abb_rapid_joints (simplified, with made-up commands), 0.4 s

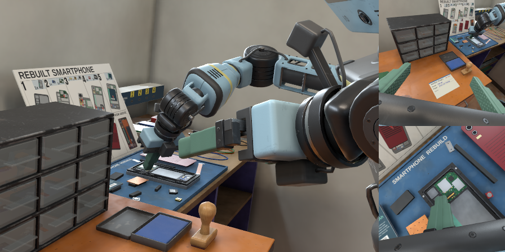R joints 126 22 -115 85 -110 77 110, 634 -181 41, 39 -32 -87, -65 -76 -2, 0. L joints 20 56 59 119 -67 91 -32, 371 446 288, 64 -64 -42, -74 -66 -12, 110. Torso joints 398. Base. Camera 340 923 419, 17 -96 -22, -97 -20 10
T_ROB_R: MoveAbsJ [126.0,21.9,-114.9,85.5,-110.3,76.5,110.1], v10, fine, tool0;
T_ROB_R: g_MoveTo 0.0;
T_ROB_L: MoveAbsJ [20.5,56.1,59.4,118.7,-66.9,90.7,-31.8], v10, fine, tool0;
T_ROB_L: g_MoveTo 110.0;
Set_torso [398.5];
Set_base [0.0,0.0,0.0];

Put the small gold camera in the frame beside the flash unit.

T_ROB_R: MoveAbsJ [132.4,21.7,-114.3,95.8,-110.2,80.1,111.7], v200, fine, tool0;
T_ROB_R: g_MoveTo 21.0;
T_ROB_L: MoveAbsJ [20.4,56.0,59.2,118.7,-67.0,90.6,-31.9], v10, fine, tool0;
Set_torso [399.7];
